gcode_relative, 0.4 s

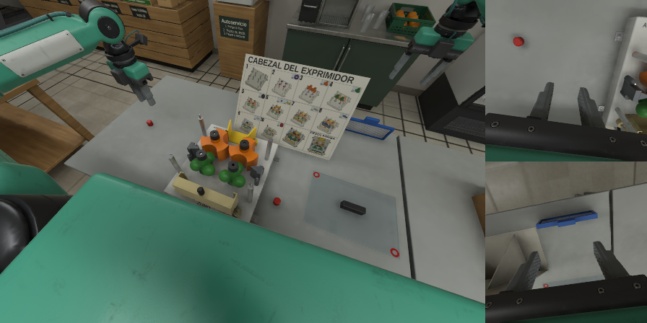R 778 -314 1082, 0 0 -100, -8 -100 0, 78. L 474 483 1025, -1 -1 -100, -18 -98 1, 36. Base. Camera 121 23 1387, 51 17 -84, 32 -95 0

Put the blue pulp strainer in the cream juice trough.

T1 G91 G1 X-3.3 Y-1.3 Z-83.5
T2 G91 G1 X22.5 Y56.5 Z-68.5 A0.3 B-0.3 C-17.6 S52.0
